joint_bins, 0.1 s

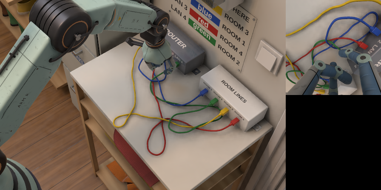R joints -20 40 84 -5 42 10, 565 205 74, 13 3 -99, 96 22 14, 33, tips 0 28 103, 19 11 147, -20 11 147. Torso joints 291. Base. Camera 156 -559 1149, 24 53 -82, 91 -42 0

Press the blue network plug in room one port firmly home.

135 128 129 131 127 119 59 128 128 128 128 128 128 128 128 128 128 128 128 128
